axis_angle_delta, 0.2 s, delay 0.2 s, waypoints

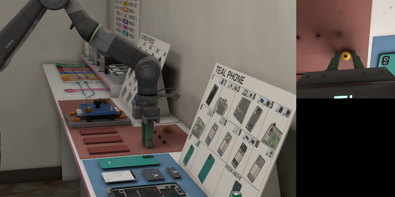R 613 -272 15, 0 0 -100, -1 -100 0, 36. Base. Camera 206 -1673 498, 27 93 -23, 96 -28 1

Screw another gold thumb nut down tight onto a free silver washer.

position: 0.0 0.0 0.1; rotation: -0.75 -0.52 0.39 0.4; gripper: 0.0
base: 0.0 0.1 0.0
